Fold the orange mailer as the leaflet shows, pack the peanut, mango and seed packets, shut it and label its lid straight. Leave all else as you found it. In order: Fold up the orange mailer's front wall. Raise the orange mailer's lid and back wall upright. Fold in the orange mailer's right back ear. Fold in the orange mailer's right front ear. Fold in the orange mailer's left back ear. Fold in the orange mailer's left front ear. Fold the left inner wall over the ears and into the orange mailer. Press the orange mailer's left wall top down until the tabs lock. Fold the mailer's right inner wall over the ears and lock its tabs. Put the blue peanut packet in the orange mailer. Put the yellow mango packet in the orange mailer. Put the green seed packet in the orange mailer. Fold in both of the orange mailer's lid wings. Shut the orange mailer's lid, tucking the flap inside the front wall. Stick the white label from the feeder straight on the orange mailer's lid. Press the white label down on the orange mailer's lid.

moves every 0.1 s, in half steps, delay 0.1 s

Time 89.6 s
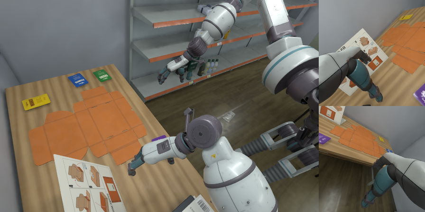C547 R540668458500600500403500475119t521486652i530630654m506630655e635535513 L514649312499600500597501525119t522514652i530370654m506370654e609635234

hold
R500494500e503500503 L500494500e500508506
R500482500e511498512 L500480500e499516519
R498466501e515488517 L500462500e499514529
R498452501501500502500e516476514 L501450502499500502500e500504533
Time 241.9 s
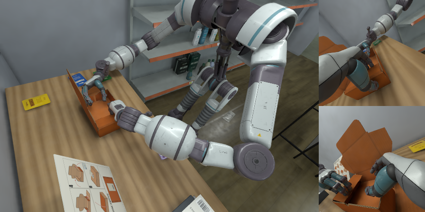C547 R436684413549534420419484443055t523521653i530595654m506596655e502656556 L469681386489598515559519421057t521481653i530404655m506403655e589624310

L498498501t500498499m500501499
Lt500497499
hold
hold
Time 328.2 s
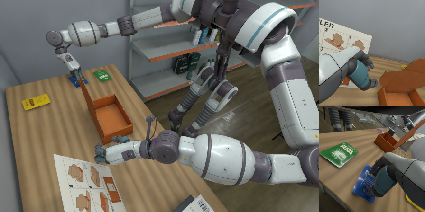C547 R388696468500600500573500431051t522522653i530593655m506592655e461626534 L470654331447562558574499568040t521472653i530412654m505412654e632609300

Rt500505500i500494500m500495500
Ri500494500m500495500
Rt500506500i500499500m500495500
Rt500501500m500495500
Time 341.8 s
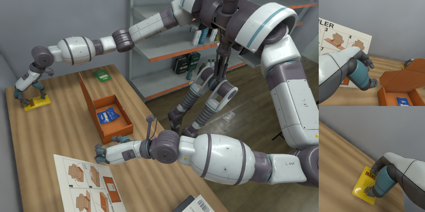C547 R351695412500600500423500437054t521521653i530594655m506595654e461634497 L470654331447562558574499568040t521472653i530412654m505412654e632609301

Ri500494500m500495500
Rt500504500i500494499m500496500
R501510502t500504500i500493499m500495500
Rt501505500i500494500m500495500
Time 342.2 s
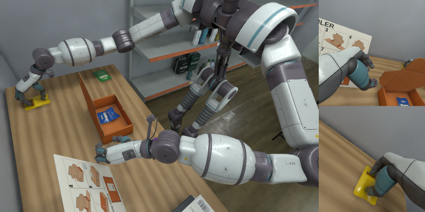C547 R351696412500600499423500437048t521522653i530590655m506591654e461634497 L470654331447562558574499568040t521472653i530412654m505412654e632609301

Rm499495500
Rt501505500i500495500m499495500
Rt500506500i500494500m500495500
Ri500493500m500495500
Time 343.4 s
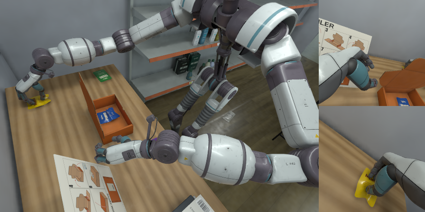C547 R351696412500600500423500437030t521524654i530574655m506574655e461634497 L470654331447562558574499568040t521472653i530412654m505412654e632609301

Rm500494500
Rm500494500
Rm500497500
Rt501516498i500492498m501496498
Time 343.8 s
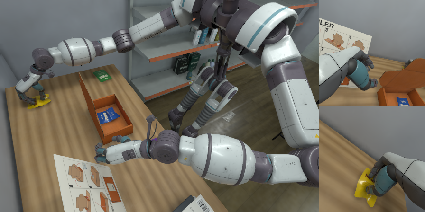C547 R351696412500600500423500437027t521524654i529574655m505568656e461634497 L470654331447562558574499568040t521472653i530412654m505412654e632609301

Rt502527494i500485495m501493496
Rt503535491i500481493m501491495
R500506500i500485494m500491496
R500490500i499488495m500492497
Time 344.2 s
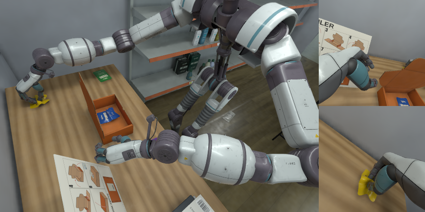C547 R351697412500600500423500437003t521540651i530564652m506564653e461634497 L470654331447562558574499568040t521472653i530412654m505412654e632609301

R500474500t503520493i499488495m500492497e493492514
R500452500t503520493i499486495m501492497
R501436502t503521493i499485495m501491497
R501428502t503522493i499484494
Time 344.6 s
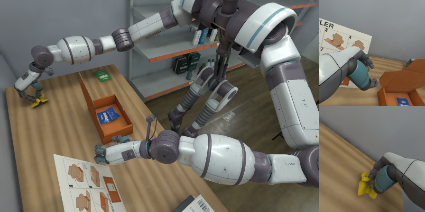C547 R351690412500600500423500437000t521543651i530563653m506562653e459632500 L470654331447562558574499568040t521472653i530412654m505412654e632609300

R501432502m501490496
R502460499t503524492i499483493m501490495
hold
R500502500i499483493
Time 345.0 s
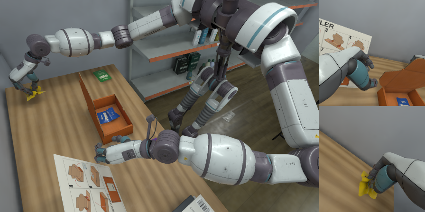C547 R351678412500600500423499437000t520543652i530562654m507561655e458630502 L470654331447562558574499568040t521472653i530412654m505412654e632609300

Rt505525491i501482492
hold
Rt504525491i493487494
Ri492489495
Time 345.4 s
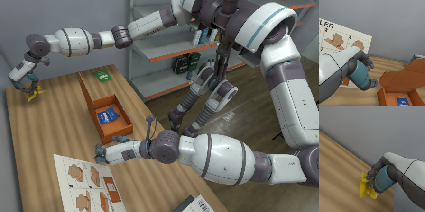C547 R351678412500600500423500437000t520543652i536558653m507562655e458630502 L470654331447562558574499568040t521472653i530412654m505412654e632609300

R502500501i495486493
Ri500482492
Rt507526491
hold
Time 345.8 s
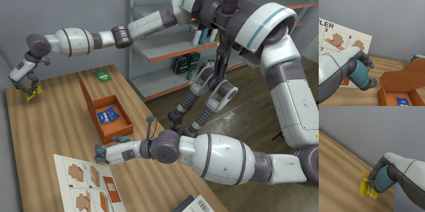C547 R351678413500600500423500437000t519543652i531561654m507562655e458630502 L470654331447562558574499568040t521472653i530412654m505412654e632609300

Ri495485493
hold
Ri496483492
hold
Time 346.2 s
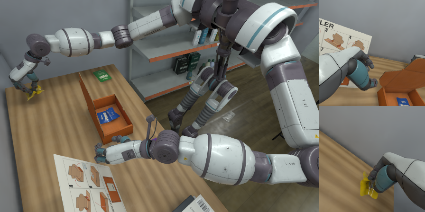C547 R351678413500600500423500437000t517544652i527562654m507563655e458630502 L470654331447562558574499568040t521472653i530412654m505412654e632609300

hold
hold
hold
hold
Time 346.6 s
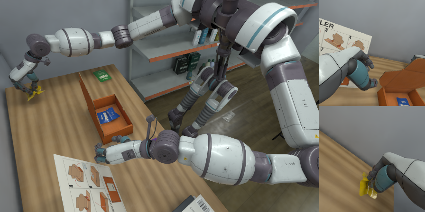C547 R351678413500600500423500437000t519544652i533561654m507563655e458630502 L470654331447562558574499568040t521472653i530412654m505412654e632609300

hold
R525476516
R554454533
R577456550499502502500
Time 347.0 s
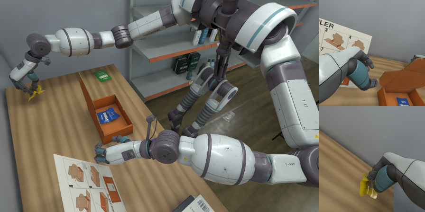C547 R354675414500600500422500437000t519544652i533561654m507563655e459632509 L470654331447562558574499568040t521472653i530412654m505412654e632609300

R591474557
R598488559500502500500e537520610
R598488559500502500500
R598488559498502499500
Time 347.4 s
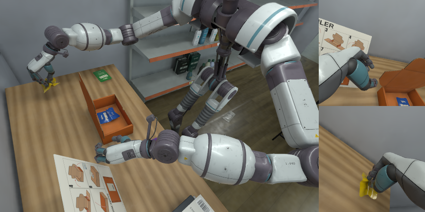C547 R371670425497600499421497438000t519544652i533561654m507563655e465636527 L470654331447562558574499568040t521472653i530412654m505412654e632609300

R600488561498502499500
R600486561
R600486561499502498500
R600488559499502498500
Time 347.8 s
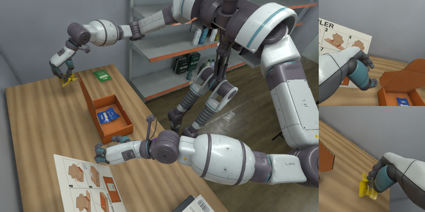C547 R394666438496600498420495440000t519544652i533561654m507563655e477636553 L470654331447562558574499568040t521472653i530412654m505412654e632609300

R603488554500502500500
R607488530500502500500
R608488503500502500500
R598492462500504500500
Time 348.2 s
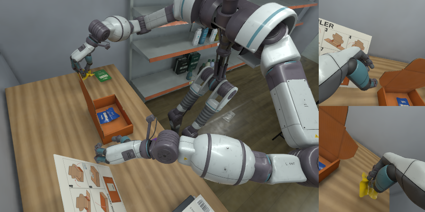C547 R416663447494600497419493441000t519544652i533561654m507563655e486634568 L470654331447562558574499568040t521472653i530412654m505412654e632609300

R583496431498504501500
R572500409
R564500403500502500500
R561498401
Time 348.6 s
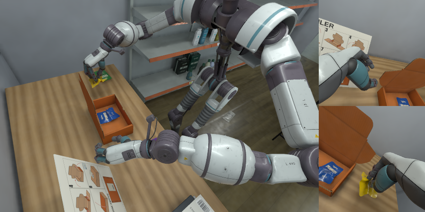C547 R431663434493600496418492443000t519545652i533561654m507563655e487642559 L470654331447562558574499568040t521472653i530412654m505412654e632609300

R562498403499502502500e492548399
R562498403499502502500e494544398
R561500401499502502500e500542395
R559500402499502502500e505540391
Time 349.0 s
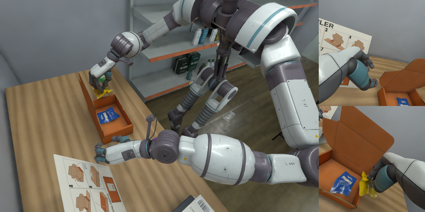C547 R444663413492600495417491445000t518545652i533561654m507563656e485653537 L470654331447562558574499568040t521472653i530412654m505412654e632609300

R559500402499502502500e507534393
R558506406498502501500e513530398
R554514412498502501500e518526411
R539542436499502502500e526524448
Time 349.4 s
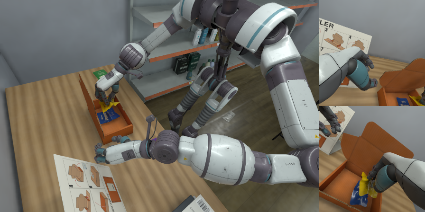C547 R456663392491599494416489446000t518545652i533561654m507563656e486661514 L470654331447562558574499568040t521472653i530412654m505412654e632609300

R523570463e530524488
R509588487498500501500e534524518
R500588500e530520529
R499590502e529516532
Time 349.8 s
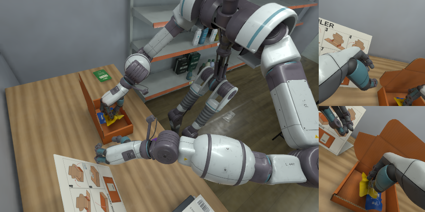C547 R462676382490599494416488447000t518545652i533561654m507563656e492666508 L470654331447562558574499568040t521472653i530412654m505412654e632609300

R501586502e526514528
R501554502
hold
R498500501
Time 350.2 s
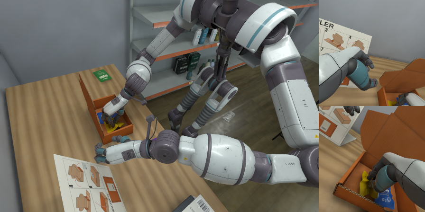C547 R462692383490599494416488447000t518545652i533561654m507564656e497669512 L470654331447562558574499568040t521472653i530412654m505412654e632609300

hold
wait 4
R498500501
hold
hold
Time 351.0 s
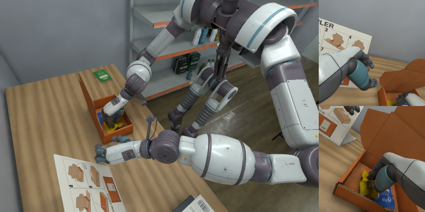C547 R462692383490599494416488447000t518545652i533561654m507564656e497669513 L470654331447562558574499568040t521472653i530412654m505412654e632609300

hold
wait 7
R500498500
R500496500t506517494i496490495m499494496
R500494500t504496500i498510501m498512500
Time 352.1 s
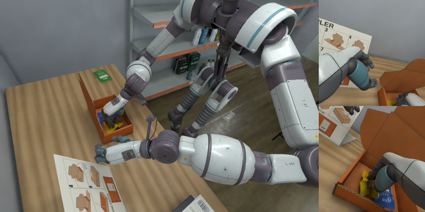C547 R462692383490599494416488447000t518545652i533561654m507564656e497669513 L470654331447562558574499568040t521472653i530412654m505412654e632609300

R500494500t504475502i499532501m499526500
R500494500t503470502i499535500m500529500
R502488499t501475501i499527499m500519499
R510456506t500490500m500512499
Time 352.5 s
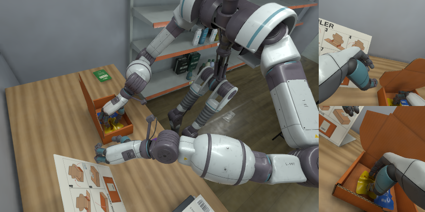C547 R462691383490599494416488447051t521521653i530593655m506591656e497668512 L470654331447562558574499568040t521472653i530412654m505412654e632609300

R518420514t500498500i500503500e482488492
R517408525500496500500t500501500e473480501
R509420535502490499500e470476518
R491456554504478499500e466468560
